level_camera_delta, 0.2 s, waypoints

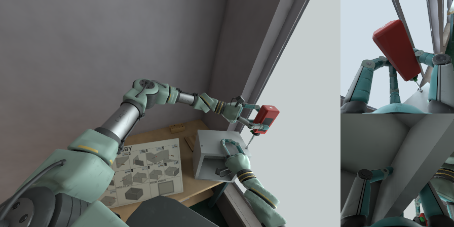R 269 450 371, -13 -1 99, 0 -100 -1, 7, tips 0 -17 144, 4 8 145, -5 8 143. L 367 291 343, 87 7 -49, -48 -7 -87, 29, tips 0 38 145, 5 -14 140, -4 -15 140. Base. Head 28 36. Camera 1506, 0 59 81, 100 0 0

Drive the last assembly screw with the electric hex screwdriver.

R501505500498500500544t500538470i460471445m538473452 L500503499500503500499t500453474i469529461m529529464 B500500500
